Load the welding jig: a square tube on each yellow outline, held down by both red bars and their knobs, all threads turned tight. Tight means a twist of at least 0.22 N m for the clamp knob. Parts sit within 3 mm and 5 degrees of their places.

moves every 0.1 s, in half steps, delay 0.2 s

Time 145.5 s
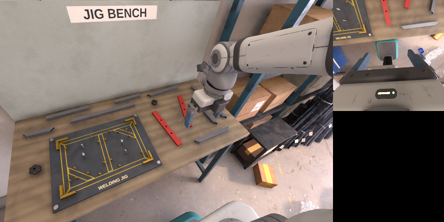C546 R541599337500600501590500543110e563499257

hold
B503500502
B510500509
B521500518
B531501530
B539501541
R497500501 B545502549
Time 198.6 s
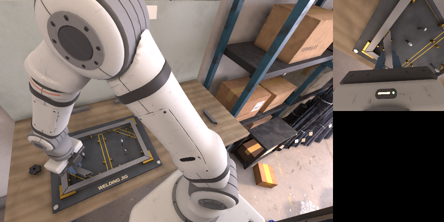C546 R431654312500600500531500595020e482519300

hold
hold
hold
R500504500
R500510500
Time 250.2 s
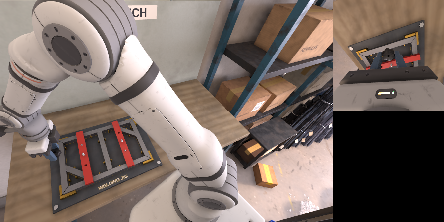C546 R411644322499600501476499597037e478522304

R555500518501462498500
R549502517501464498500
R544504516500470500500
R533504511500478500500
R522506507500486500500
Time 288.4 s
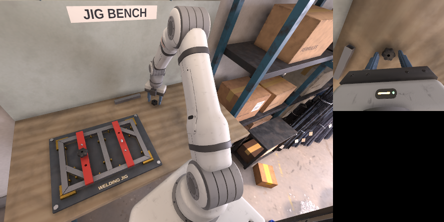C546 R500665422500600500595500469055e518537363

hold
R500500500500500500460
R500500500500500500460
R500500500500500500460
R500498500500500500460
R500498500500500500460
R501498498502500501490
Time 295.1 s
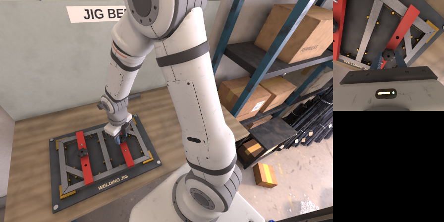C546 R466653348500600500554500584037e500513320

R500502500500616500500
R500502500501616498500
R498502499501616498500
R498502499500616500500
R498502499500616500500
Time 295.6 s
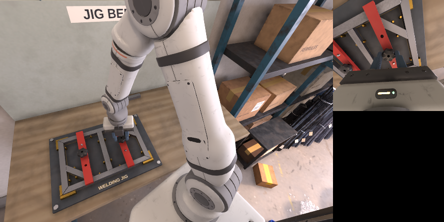C546 R466653348500600500600500508037e500513320

R498502499500616500500
R498502499500614500500
R497502501500614500500
R497502501500616500500
R497502501500616500500
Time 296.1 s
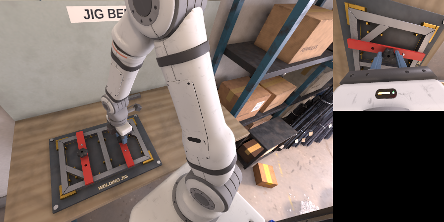C546 R466653348500600500562501421037e500513320

R497502501500614500500
R497502501500598500500
R497502501500578500500
R497502501500546500500
hold
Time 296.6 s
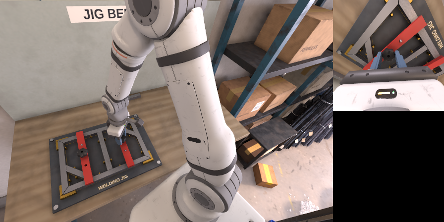C546 R466653348500600500473500404037e500513320

hold
hold
R497502501500488500510
R497502501500470500509
R497502501500434500500
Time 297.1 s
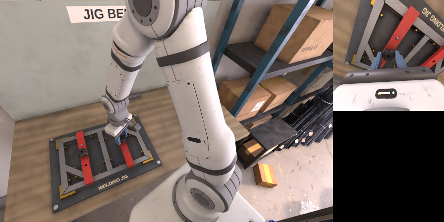C546 R466653348500600500454500411037e500513320

R499500502500402500500
R500498500500384500500
R500498500500380500500
R500500500500380500500
R500500500500380500500
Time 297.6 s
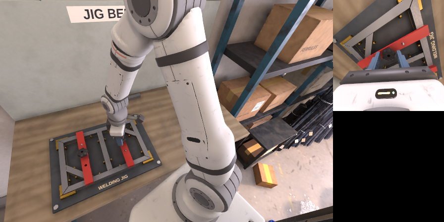C546 R466654348500600500513500401046e500513320

R503500499500380500500
R500500500500378500500
R500500500498380499500
R500500500498380499500
R500500500500380500500
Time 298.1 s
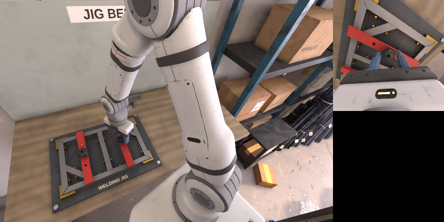C546 R466654348500600501592501461046e500513320

R500498500500380500500
R500498500500380500500
R500500500500380500500
R500500500500378500500
R501500498500378500500
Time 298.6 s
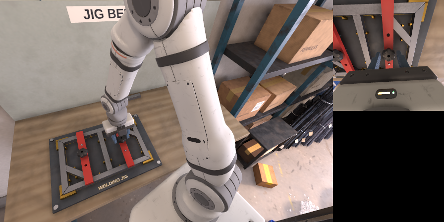C546 R466653348500600501586500550046e500513320

R501498498500380500500
R502500501500380500500
R502500501500380500500
R500500500498380499500
R500498500500380500500
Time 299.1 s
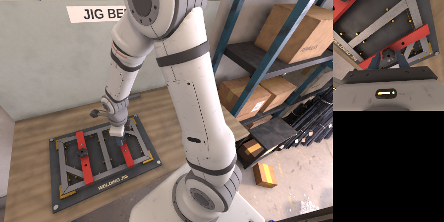C546 R466653348499600501500499600046e500513320

R500498500500380500500
R500500500500380500500
R500500500500380500500
R500500500500380500500
R501500498500384500500
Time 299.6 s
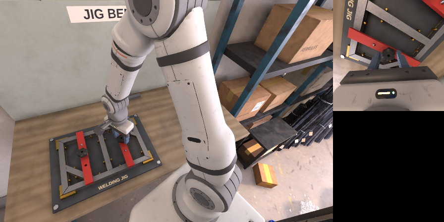C546 R466653348500600500409499542046e500513320

R500500500500408500500
R500500500500440500460
R500500500500484500460
R500498500500524500460
R500500500500568500460
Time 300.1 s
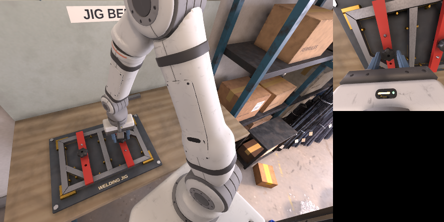C546 R466654348500600500407500463046e500513320

R500500500500598500490
R500500500500616500490
R500500500500618500490
R500500500502620501500
R500500500500620500500
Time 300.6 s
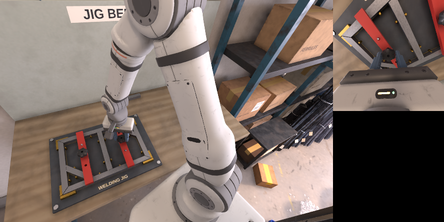C546 R466654348500600500401500516038e500513320

R500500500500620500500
R500500500500618500500
R500500500500618500500
R500500500501618498500
R500500500501620498500
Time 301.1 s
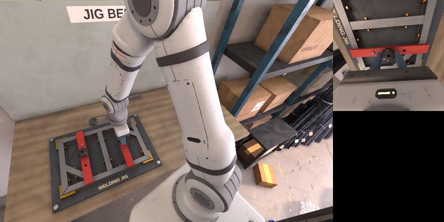C546 R466654348499600500463500593038e500513320

R500500500500620500500
R500500500502620501500
R500500500502618501500
R500500500500618500500
R500500500501618498500
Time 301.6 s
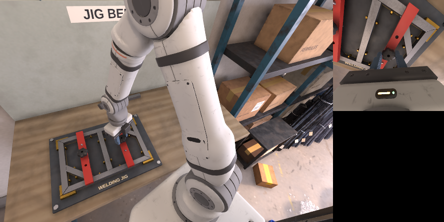C546 R466654348500600500560500580038e500513320

R500500500501620498500
R500500500500620500500
R500500500500620500500
R500500500501618498500
R500500500501618498500
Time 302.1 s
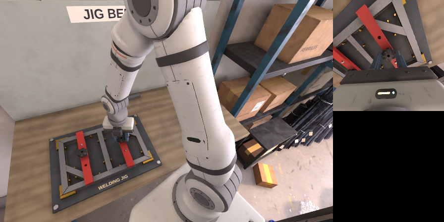C546 R466654348500600500600501491038e500513320

R500500500500618500500
R500500500500620500500
R500500500500620500500
R500500500500620500500
R500500500500614500500
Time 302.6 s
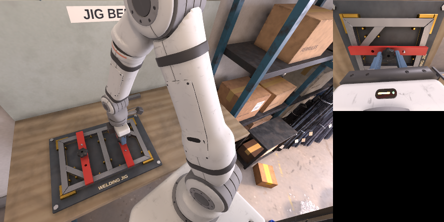C546 R466654348500600500544500410038e500513320

R500500500500596500500
R500500500500572500500
R500498500500540500500
hold
hold
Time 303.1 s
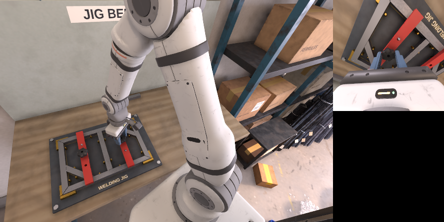C546 R466654348500600500459500409038e500513320

hold
R500498500500488500510
R500498500500470500508
R500498500500434500500
R500500500500402500500
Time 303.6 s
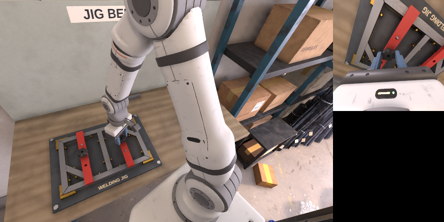C546 R466654348500600500456500410038e500513320

R500500500500384500500
R500500500500380500500
R501500498500378500500
R501500498500378500500
R500500500500380500500
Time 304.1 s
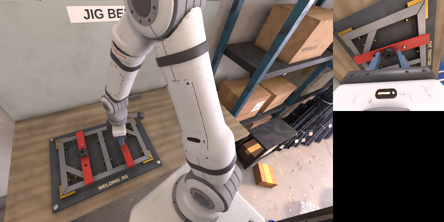C546 R466654348500600500533501405046e500513320

R500500500500380500500
R500500500498380499500
R502500501498380499500
R500500500500380500500
R500500500500378500500
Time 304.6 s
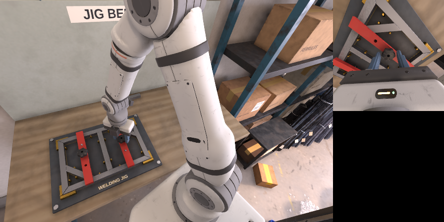C546 R466654348499600501596501470046e500513320

R500498500500378500500
R500498500500380500500
R500500500500380500500
R500500500500380500500
R500500500500380500500
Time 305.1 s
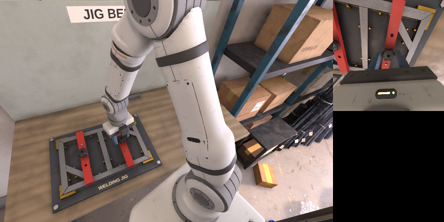C546 R466654348500600501567500575046e500513320

R500500500500380500500
R500500500500378500500
R500500500500378500500
R500500500500380500500
R501500498500380500500
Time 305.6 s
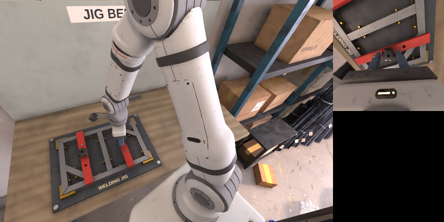C546 R466654348499600501480499598046e500513320

R500498500500380500500
R500498500500380500500
R502500501500380500500
R500500500500384500500
R500500500500408500500
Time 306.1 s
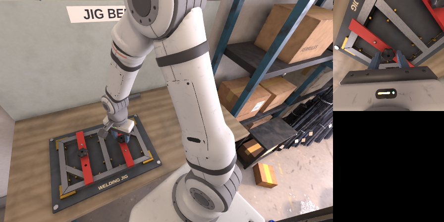C546 R466654348499600500405499532046e500513320

R500500500500440500460
R500500500500484500460
R500500500500524500460
R500500500500568500460
R500500500500598500500
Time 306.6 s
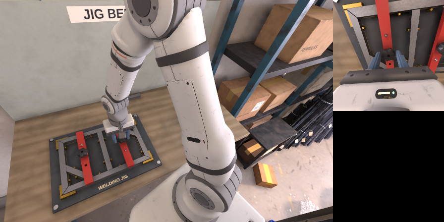C546 R466654348500600500409500458040e500513320

R500500500500616500500
R500500500500618500500
R500500500500620500500
R500500500501620498500
R500500500501620498500
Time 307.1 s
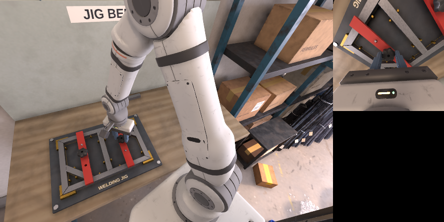C546 R466654348499600500407499536037e500513320

R500500500500618500500
R500500500500618500500
R500500500500618500500
R500500500500620500500
R500500500502620501500
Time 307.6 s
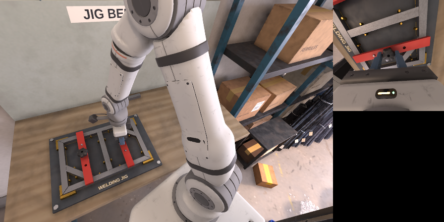C546 R466654348500600500482500598037e500513320

R500500500502620501500
R500500500500618500500
R500500500500618500500
R500500500500618500500
R500500500500620500500
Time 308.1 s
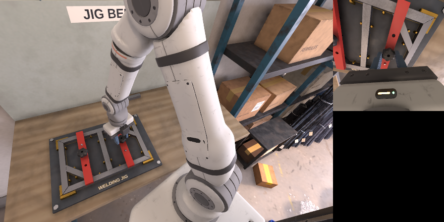C546 R466654348499600501575500567037e500513320

R500500500500620500500
R500500500501620498500
R500500500501618498500
R500500500500618500500
R500500500500618500500
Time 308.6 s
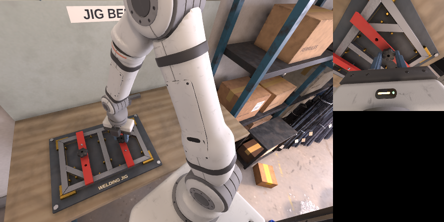C546 R466654348500600500596500471037e500513320

R500500500500620500500
R500500500500620500500
R500500500500620500500
R500500500500614500500
R500500500500596500500
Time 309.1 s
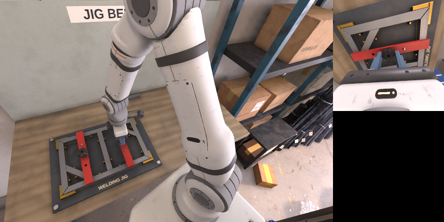C546 R466654348500600500525500403037e500513320

R500500500500572500500
R500500500500540500500
hold
hold
hold
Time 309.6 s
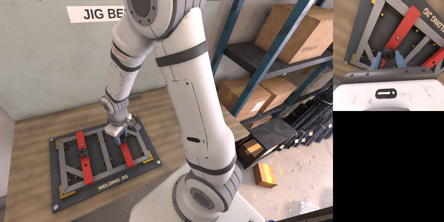C546 R466654348499600500456500410037e500513320

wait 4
R500500500500488500510
R500500500500470500509
R500500500500434500500
R500500500500402500500
R500500500500384500500
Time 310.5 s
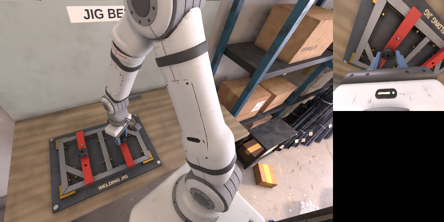C546 R466654348499600500462500408045e500513320

R500500500500380500500
R500500500500380500500
R501500498500380500500
R501500498500378500500
R500500500500378500500
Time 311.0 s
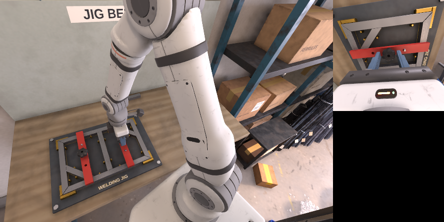C546 R466654348500600501552501414046e500513320

R500500500500380500500
R500500500500380500500
R500498500498380499500
R500498500498380499500
R500500500500380500500
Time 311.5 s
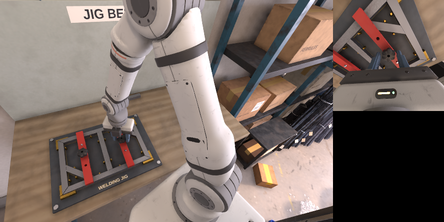C546 R466654348499600501600501501046e500513320

R500500500500380500500
R500500500500380500500
R500500500500380500500
R502500501500378500500
R502500501500378500500
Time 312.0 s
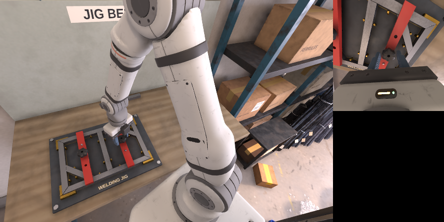C546 R466654348500600500550500587046e500513320

R500500500500380500500
R500500500500380500500
R500498500500380500500
R500498500500380500500
R500500500500380500500
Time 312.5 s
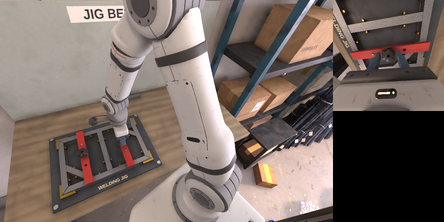C546 R466654348500600501451499587046e500513320

R500500500500380500500
R500500500500380500500
R501500498500384500500
R501500498500408500500
R500500500500440500460
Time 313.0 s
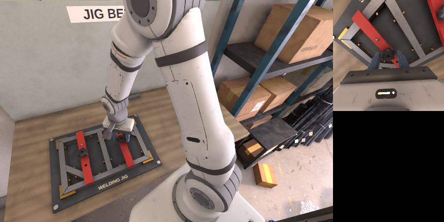C546 R466654348500600501400500502046e500513320

R500498500500484500460
R500500500500524500460
R500500500500568500460
R500500500500598500500
R500500500500616500500
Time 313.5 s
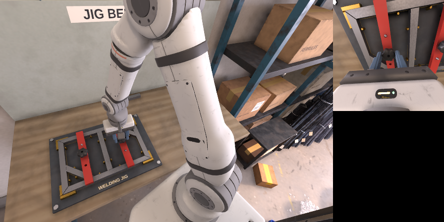C546 R466654348500600501407500465038e500513320

R500500500500618500500
R500500500500620500500
R500500500500618500500
R500500500500620500500
R500500500500618500500
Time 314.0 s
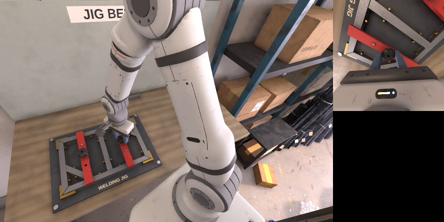C546 R466654348500600500416499554038e500513320

R500500500500620500500
R500500500500618500500
R500500500501620498500
R500500500501618498500
R500500500501620498500
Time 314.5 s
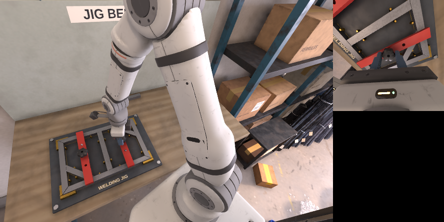C546 R466654348499600500502500600038e500513320

R500500500502618501500
R500500500503618499500
R500500500501618498500
R500500500500620500500
R500500500500620500500
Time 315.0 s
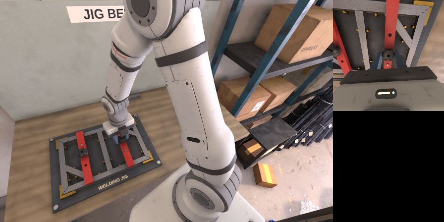C546 R466654348499600500581500559038e500513320

R500500500500620500500
R500500500500620500500
R500500500500618500500
R500500500500618500500
R500500500500620500500
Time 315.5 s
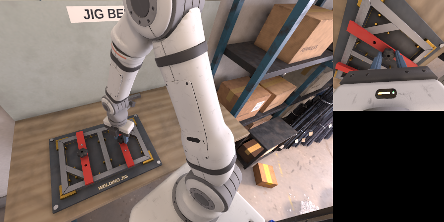C546 R466654348500600500592501461038e500513320

R500500500500620500500
R500500500500618500500
R500500500500614500500
R500500500500596500500
R500500500500572500500
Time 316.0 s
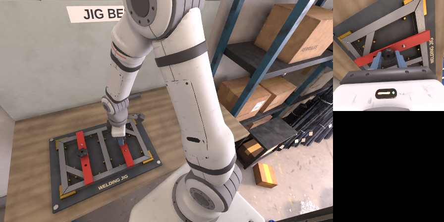C546 R466654348499600500515500401038e500513320

R500500500500540500500
hold
hold
hold
R500500500500488500510
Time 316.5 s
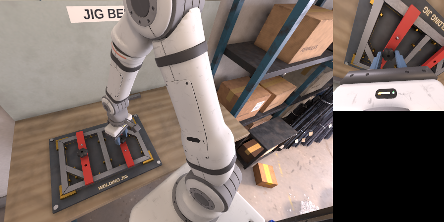C546 R466654348499600500454500411038e500513320

R500500500500470500508
R500500500500434500500
R500500500500402500500
R500500500500384500500
R500500500500380500500
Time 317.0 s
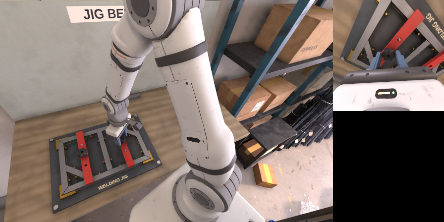C546 R466654348499600500473500404045e500513320

R500500500500378500500
R500500500500378500500
R500500500500380500500
R501498498500380500500
R501498498500380500500
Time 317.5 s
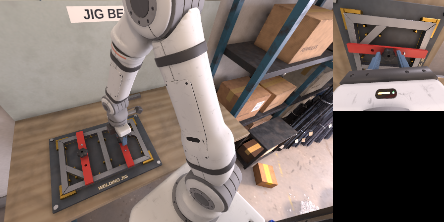C546 R466655348499600500569501427046e500513321

R500500500500380500500
R500500500500380500500
R500500500500380500500
R500500500500380500500
R500500500501380498500
